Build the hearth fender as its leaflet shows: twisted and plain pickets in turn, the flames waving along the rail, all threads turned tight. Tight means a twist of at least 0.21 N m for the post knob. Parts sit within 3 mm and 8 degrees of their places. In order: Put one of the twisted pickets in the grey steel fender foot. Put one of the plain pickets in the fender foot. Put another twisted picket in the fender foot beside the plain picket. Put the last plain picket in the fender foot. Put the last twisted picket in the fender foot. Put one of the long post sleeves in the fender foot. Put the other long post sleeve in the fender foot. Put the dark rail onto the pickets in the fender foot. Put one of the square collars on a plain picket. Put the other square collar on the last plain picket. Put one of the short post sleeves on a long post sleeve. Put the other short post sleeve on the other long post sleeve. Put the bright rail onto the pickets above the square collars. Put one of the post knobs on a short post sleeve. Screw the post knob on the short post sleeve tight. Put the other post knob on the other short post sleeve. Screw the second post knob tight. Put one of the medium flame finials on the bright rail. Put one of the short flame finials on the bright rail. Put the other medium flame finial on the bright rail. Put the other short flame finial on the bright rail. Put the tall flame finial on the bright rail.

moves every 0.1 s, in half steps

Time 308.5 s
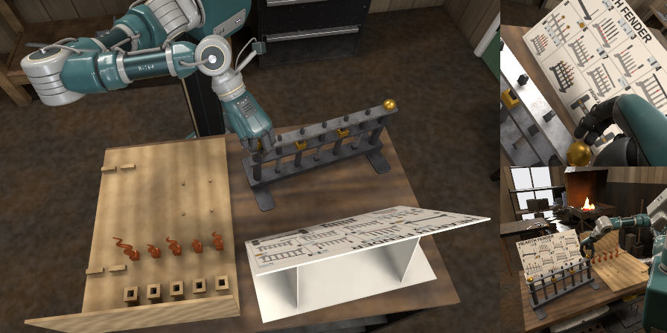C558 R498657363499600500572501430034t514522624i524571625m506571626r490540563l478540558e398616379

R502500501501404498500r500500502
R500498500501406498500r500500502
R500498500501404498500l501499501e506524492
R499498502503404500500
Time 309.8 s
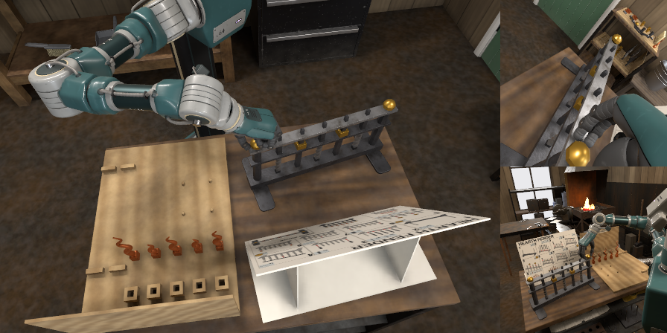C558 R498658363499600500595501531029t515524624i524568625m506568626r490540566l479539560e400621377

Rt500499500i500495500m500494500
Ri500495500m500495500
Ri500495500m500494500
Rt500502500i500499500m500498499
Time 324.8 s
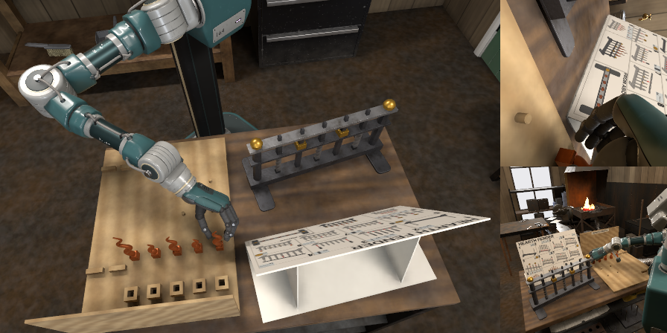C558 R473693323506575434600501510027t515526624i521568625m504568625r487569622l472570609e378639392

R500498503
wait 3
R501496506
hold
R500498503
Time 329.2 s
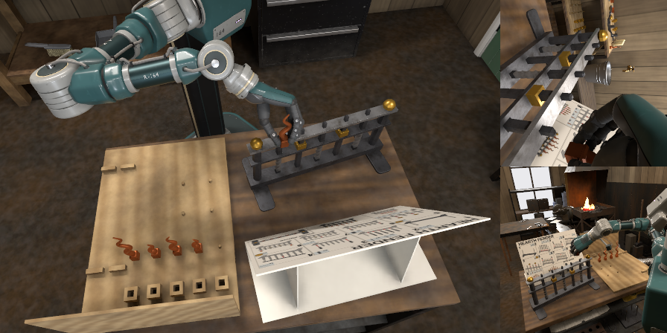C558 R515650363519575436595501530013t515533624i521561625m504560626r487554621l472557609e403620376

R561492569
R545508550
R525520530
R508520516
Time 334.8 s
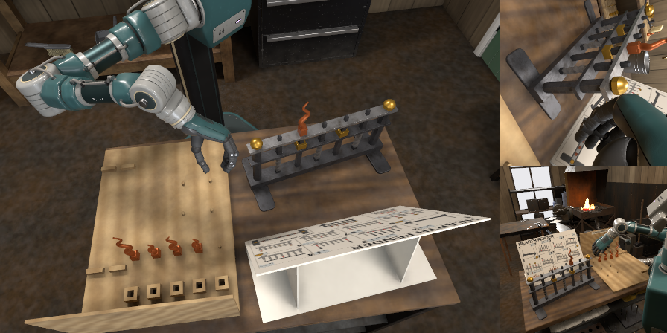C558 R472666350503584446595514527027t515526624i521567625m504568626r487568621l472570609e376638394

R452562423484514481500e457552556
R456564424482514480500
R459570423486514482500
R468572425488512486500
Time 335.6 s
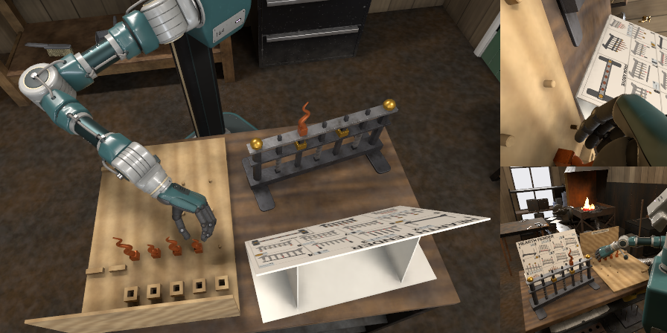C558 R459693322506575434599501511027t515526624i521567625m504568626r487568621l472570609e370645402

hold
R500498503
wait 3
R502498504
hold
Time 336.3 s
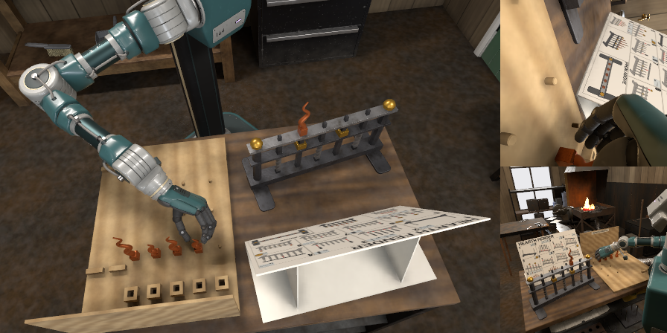C558 R459693321507574434599501511027t515526624i521567625m504568626r487568621l472570609e371645401

R503498502
hold
hold
hold
R500510493500498500500
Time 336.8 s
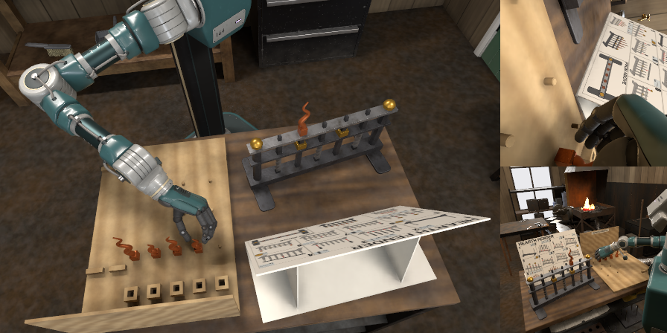C558 R460693321507574434599501511027t515526624i521567625m504568626r487568621l472570609e371645401

R503524482500496500500e511476481
R505526479
R505522484
hold
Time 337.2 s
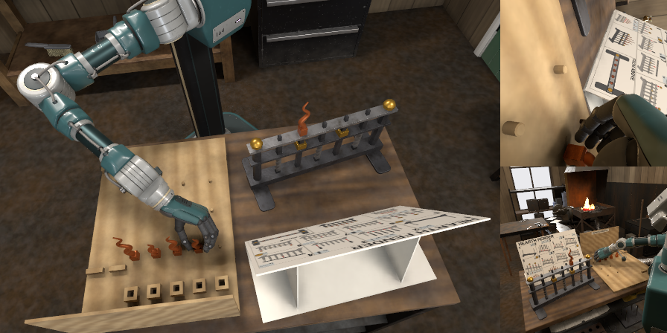C558 R460698317508575434599501513027t515526624i521567625m504568626r487568621l472570609e374641397

R500502500
hold
hold
Rt500505500i500495500m500494500r500495500l500495500
hold
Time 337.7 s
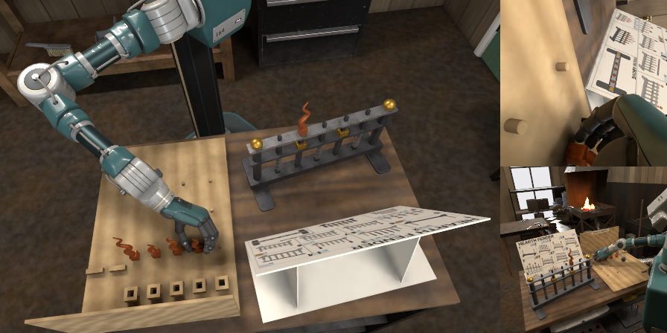C558 R460699316508574434599501512026t515526624i521567625m504567626r487568621l472570609e374641396

Ri500495500m500494500l500495500
Rt500504500i500494500m500494500r500495500l500494500
Rt500504500i500494500m500494500r500495500l500495500
Rt500499500i501493499m500498499r500495500l500494500
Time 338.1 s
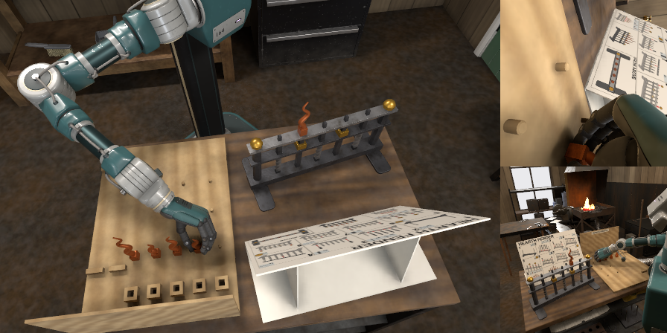C558 R460699316508574434599501512015t515531625i520562626m504561626r487561621l472562609e374641396

Rt500501499i501497499m500497498r500494500l500494500
Rt501509497i500495498m500496498r500494500l501495500
Rt501518495i500493497m501495498
Rt502521493i499490496m501494498
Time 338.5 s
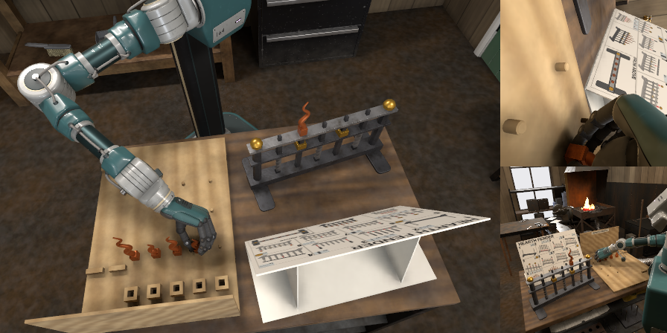C558 R460699316508574434599500512014t516531624i521560625m504560626r487554622l473556609e374641396

R500488503t501519494l500499500
R500468503
R510442510499496502500t501515495i500490497
R522424524497492500500t500512497i500492498m500494498
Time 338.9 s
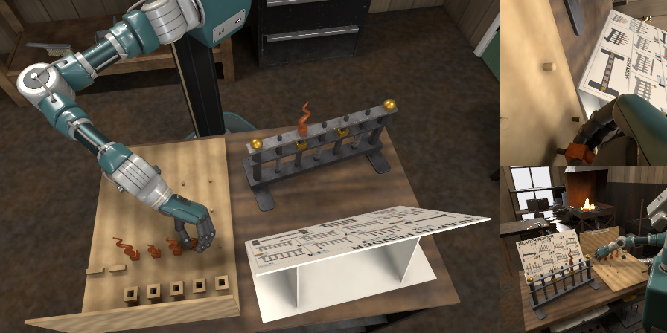C558 R461693317508575434599501513013t516532624i521560625m504560626r487553621l473555609e373641397

R535416537498490499500t501514496i500491498
R546416548498488499500t501516495i500490497m500493497
R556420555498484499500t501518494i500489496
R561426559498484499500
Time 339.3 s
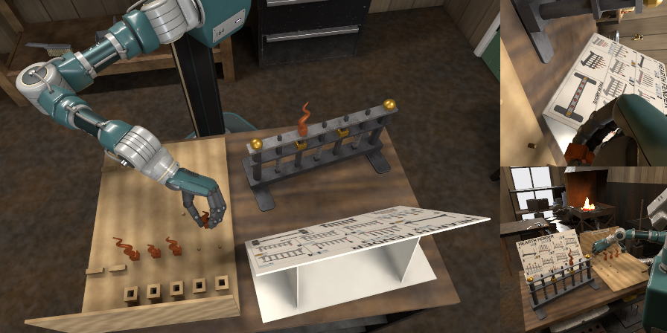C558 R471676326515574434597500522013t516532624i521560626m504560626r487553621l473555609e374641397

R560430561500484500500
R560432563498484499500
R562436567498484499500
R564440569498486499500
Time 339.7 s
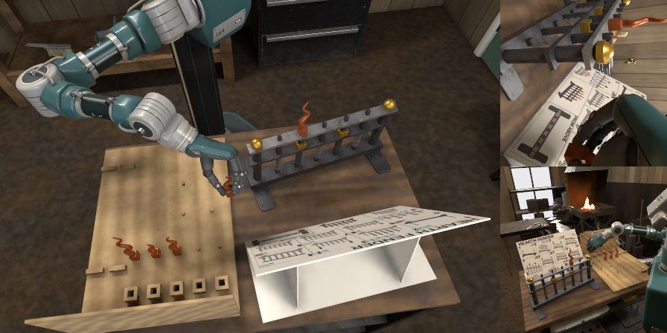C558 R484661338523573435594500533013t516532624i522560626m504560626r487553621l473555609e378637392

R564444571500490500500
R566450575500494500500
R569458579500496500500
R569468582
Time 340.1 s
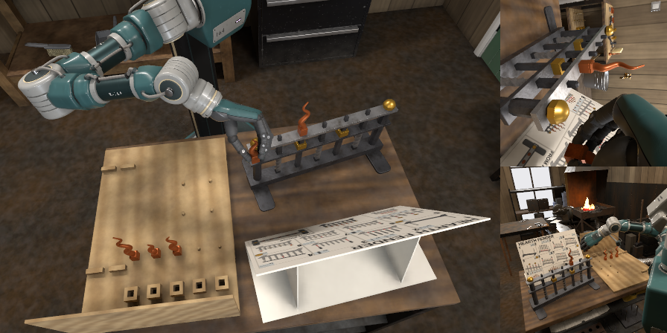C558 R499651353526573437592500538013t516532624i522560626m504560626r487553621l473555609e386631385

R564482579e547462470
R554498571e542462476
R539508555
R523520534
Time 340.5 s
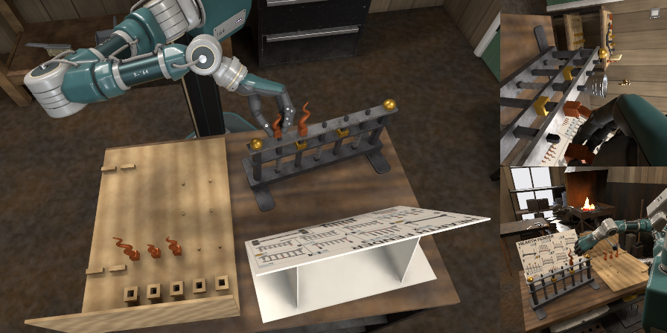C558 R510650368526573437592500539013t516532624i522560626m504560626r487553621l473555609e396623379

R509518514
R503510507
hold
hold
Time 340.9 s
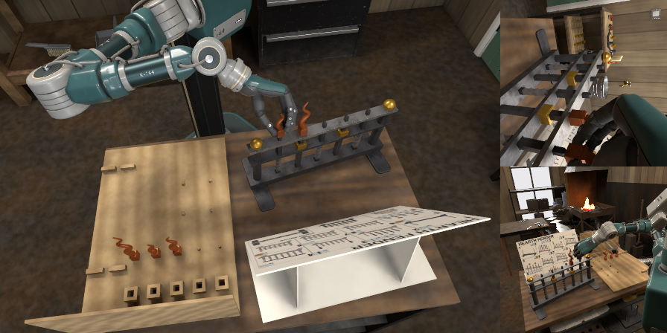C558 R512652369527573437592500539013t516532624i522560626m504560626r487553621l473555609e397623378

hold
R500498503501502498500
R500500503504504498500
R500504503
R500508503
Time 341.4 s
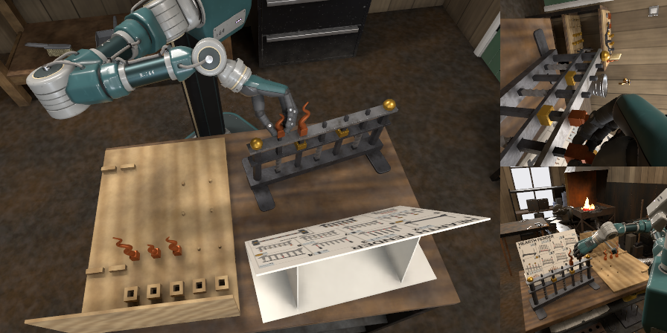C558 R512653369526574438593498537013t516532624i522560626m504560626r487553621l473555609e397623378

R499510504
R498510503
hold
hold
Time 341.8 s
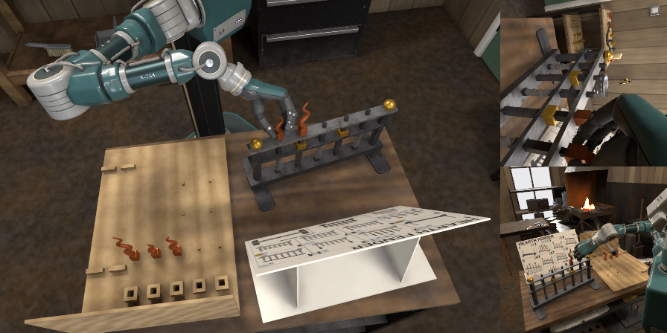C558 R511655369526574438593498537013t516532624i522560626m504560626r487553621l473555609e396624378

hold
hold
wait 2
R499500504
Rt502519493
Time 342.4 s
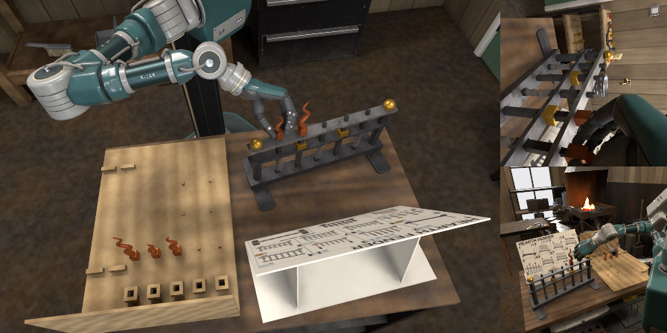C558 R511655369526574438593498537013t516532624i522560626m504560626r487553621l473555609e396624378

hold
hold
R500508503503500500500
R500516503
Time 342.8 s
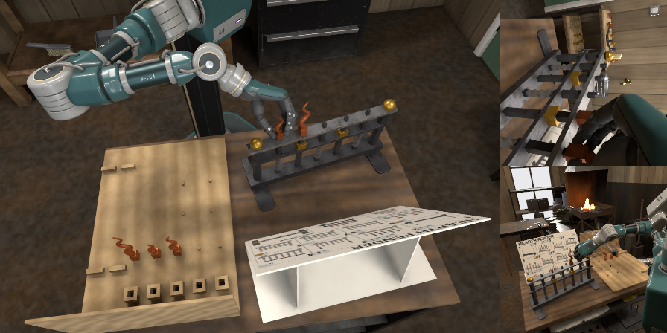C558 R511656369526574439593498537012t516533624i522560626m504560626r487553621l473555609e396625378

R500512503501500498500
R499504504
hold
hold
R499498504t501509497i499494498m500496498
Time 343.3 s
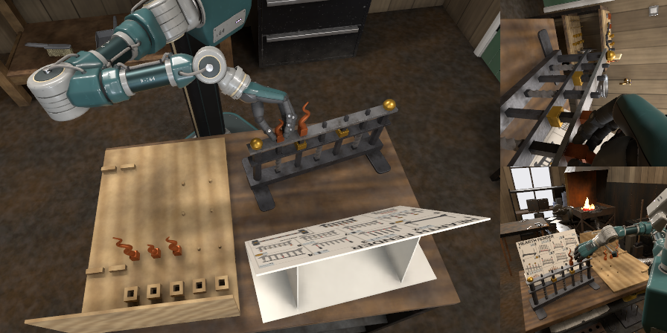C558 R511657369527574439593497537012t516533624i522560626m504560626r487553621l473555609e396625379

R497494508t501500500i501500500m500499500
R493478520t500499500i500501500m500501500r500501500l500501500
R485460534t500499500i500502500m500502500r500502500l500502500
R475448548502500501500t500499500i500502500m500503500r500503500l500503500
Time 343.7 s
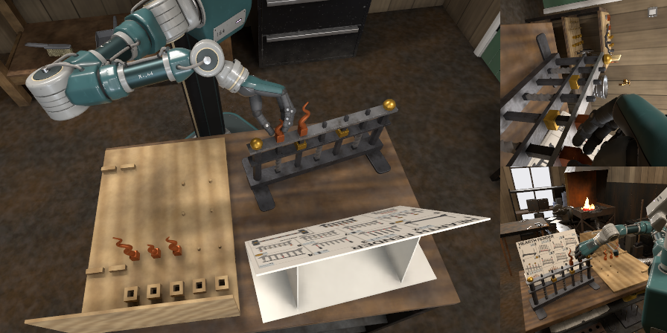C558 R510653373527574439593497537015t516531624i522562626m504561626r487554622l472556609e395625379

R468448551505498504500t500496500i500505500m500506500r500507500l500507500
R459462539506498505500t499495500i500506499m500507499r500510499l500512500
R455482522509496509500m500505499r500511500
R444506496512492514500i499502500l500508500
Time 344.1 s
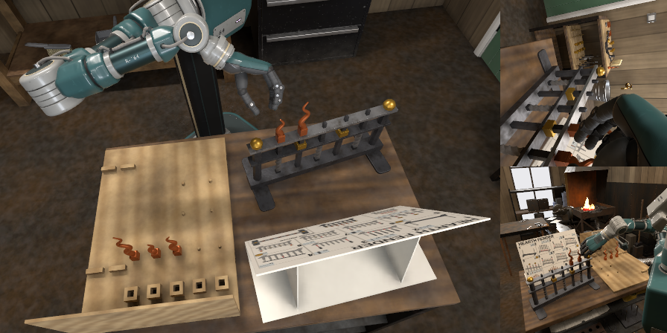C558 R502646381525578443592498539026t516527624i522567625m504568625r487566622l472567609e390626382

R433524474519490518500
R427536454526490522500m500499500
R429542441530490527500
R432546434528496526500
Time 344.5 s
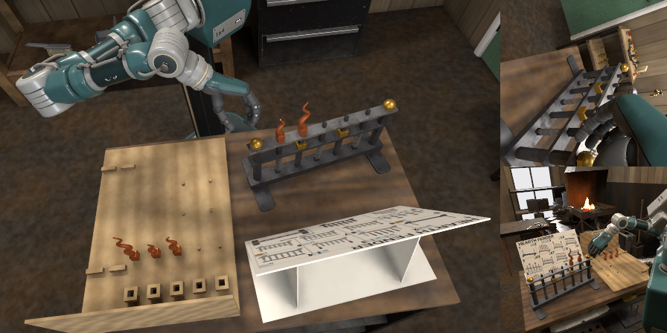C558 R486653372516590459589505546027t515526624i521568625m504568625r487568622l472570609e382633388

R434548430524502522500
R434548427514510515500
R436548429504516508500e476528527
R437550430490522500500e465538539
